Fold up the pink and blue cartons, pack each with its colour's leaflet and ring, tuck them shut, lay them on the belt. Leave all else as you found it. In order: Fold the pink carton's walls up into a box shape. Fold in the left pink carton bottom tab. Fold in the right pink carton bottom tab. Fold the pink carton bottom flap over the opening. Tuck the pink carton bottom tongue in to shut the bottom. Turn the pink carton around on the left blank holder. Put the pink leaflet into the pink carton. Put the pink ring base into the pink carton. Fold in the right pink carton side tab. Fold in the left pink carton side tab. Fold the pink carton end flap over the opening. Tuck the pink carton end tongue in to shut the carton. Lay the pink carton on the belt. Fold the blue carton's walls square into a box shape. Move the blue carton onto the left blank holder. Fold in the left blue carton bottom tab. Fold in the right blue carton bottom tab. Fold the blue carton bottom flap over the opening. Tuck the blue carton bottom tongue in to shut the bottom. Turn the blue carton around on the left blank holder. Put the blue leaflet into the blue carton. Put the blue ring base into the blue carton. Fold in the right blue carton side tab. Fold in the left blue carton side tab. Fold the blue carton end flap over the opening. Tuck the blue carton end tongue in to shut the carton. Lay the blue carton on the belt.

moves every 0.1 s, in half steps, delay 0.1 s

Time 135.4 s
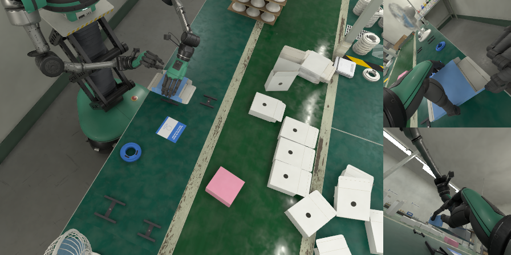C560 R478733467591517462516401493007t515531624i515562625m506544574r491540566l479539559e363715446 L492737442493600496547507588096t515518619i521390622m504392624r487391620l472397603e486689544

R509550500
R511528485
R509512475
R499504469
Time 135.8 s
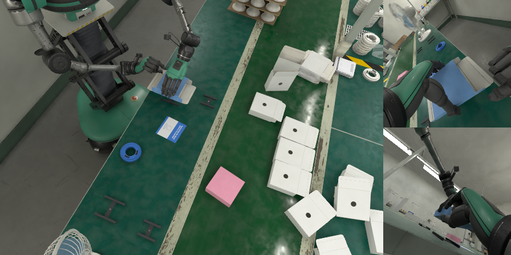C560 R480742467591517462516401493007t515531624i515562625m506544574r491540566l479539559e368715452 L492737442493600496547507588096t515518619i521390622m504392624r487391620l472397603e486689544

R486506467
R487502470
R497500473
R508498477
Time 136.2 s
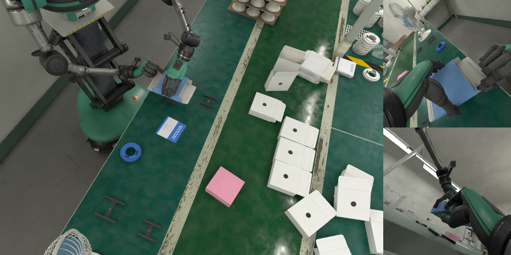C560 R479743460591518462516402493007t515531624i515562625m506544574r491540566l479539559e367714448 L492736442493600496547507588096t515518619i521390622m504392624r487391620l472397603e486689544

R515500481
R519500487
R518500496
R515498502
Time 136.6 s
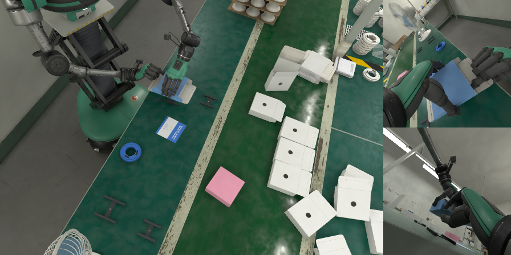C560 R482743457591518462516402493007t515531624i515562625m506544574r491540566l479539559e368714447 L492737442493600496547507588096t515518619i521390622m504392624r487391620l472397603e486689544

R506498501
R482498499
R457496494
R434496474 L498498499
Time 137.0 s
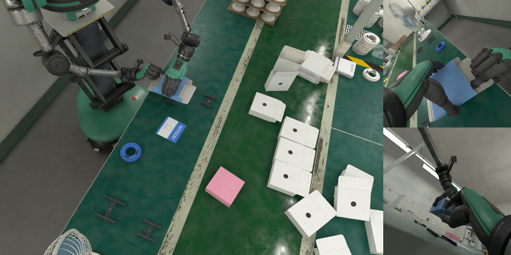C560 R481743457591518462517402493007t515531624i515562625m506544575r491540566l479539559e369714447 L492737442493600496547507588096t515518619i521390622m504392624r487391620l472397603e486689544

R423496450
R430498421
R446498405
R470498410
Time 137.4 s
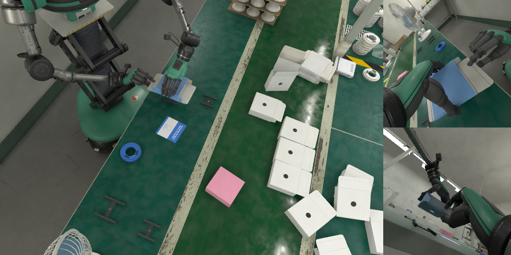C560 R466742445591518462517402493007t515531624i515562625m506544575r491540566l479539559e356712438 L492736442493600496547507588096t515518619i521390622m504392624r487391620l472397603e486689544

R491500431 Li499509503m501500500
R513500457498500499500
R525500480
R525502509
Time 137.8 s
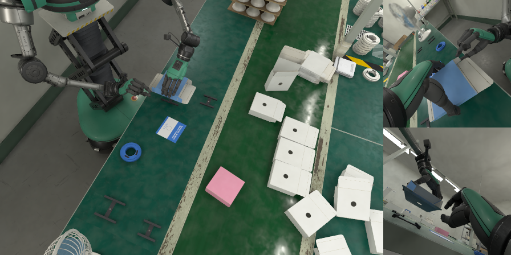C560 R465742432591517462516402494007t515531624i515562625m506544575r491540566l479539559e353708432 L492736442493600496547507588096t515518619i521390622m505391624r487391620l472397603e486689544

R517504528
R513504530
R515502522 Lt500497501m499502500
R520500514
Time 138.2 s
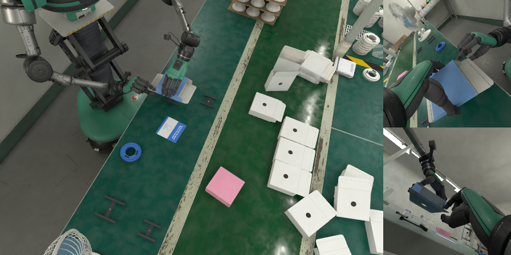C560 R469743437591517462516401494007t515531624i515562625m506544574r491540566l479539559e356710434 L492736442493600496547507588096t515518619i521390622m505391624r487391620l472397603e486689544

R523500504
R521498496
R518498489
R512500491
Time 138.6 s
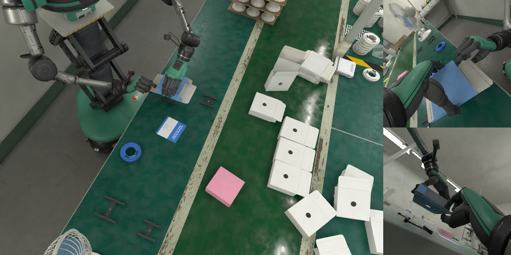C560 R473743437591517462516401494007t515531624i515562625m506544575r491540566l479539559e360710436 L492736442493600496547507588096t515518619i521390622m504392624r487391620l472397603e486689544

R504500497
R487498515
R472496530
R476494535502500501500 L499506502
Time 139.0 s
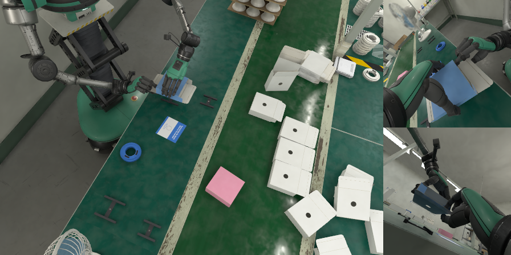C560 R473742438591517462516402494007t515531624i515562625m506544575r491540566l479539559e360710436 L492736442493600496547507588096t515518619i521390622m504392624r487391620l472397603e486689544

R489492528503500504500 L499516502
R502498524503500506500 L500532500t499497501i499508503m501502501
R512504520502500508500 L500542500
R514512520502498508500 L500552500
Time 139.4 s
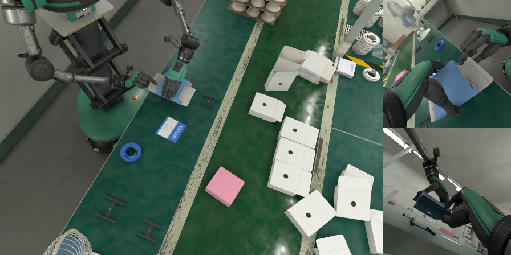C560 R471742444590521462519402492007t515531624i515562625m506544575r491540566l479539559e357711437 L492741442493600496547507588096t515519619i520390622m505392624r487391620l472397603e485690543

R511516518504498509500 L498552499
R505514512503500506500 L497542501
R502506508503500504500t500503500i500498500 L500526500
R503502504501500503500t500505500i501496500 L500514500
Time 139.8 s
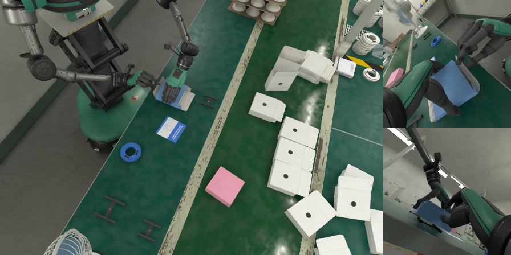C560 R473745447589526463524404490007t515531624i515562625m506544575r491540566l479539559e358712438 L492750442493600496547507588096t515519619i520390622m505392624r487391620l472397603e482693542

Rt500505500 L500508500
R502500501t500504499i500497499m500500499 L499508502
Rt501507498i501493498m500500497r500500498l500500498
Rr500500497
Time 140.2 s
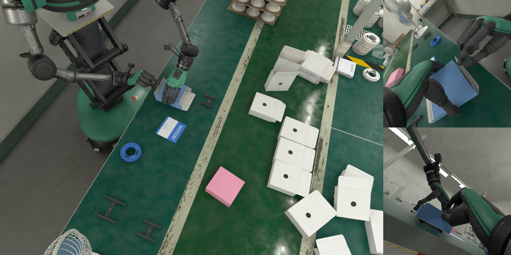C560 R473745448589527463525404490000t515536624i516558625m506544574r491540566l479539559e358712439 L492751442493600495547508588096t515519619i520390622m505392624r487391620l472397603e482694542

Rm500500497l501500497
Rt500503499m500500497r500500497
Rt500504499i500497499m500500497r500500497l501501498 Lt499496501i500508503
Rt499496502i499504502m500500504r499500503l500500503
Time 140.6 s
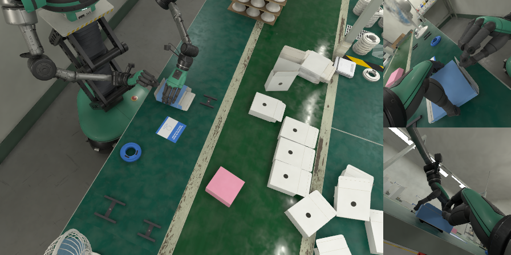C560 R473745448589527464525404490000t516540623i517553624m506544570r491540562l479539556e358712439 L492751442493600495547508588096t515519619i520390622m505392624r487391620l472397603e482694542

Rt500499501i500502501m500500504l500500503
Rt499496501i499504501m500500502r500500502l500500502
R501500498m500500502r500500502l500500501
Rr500500501
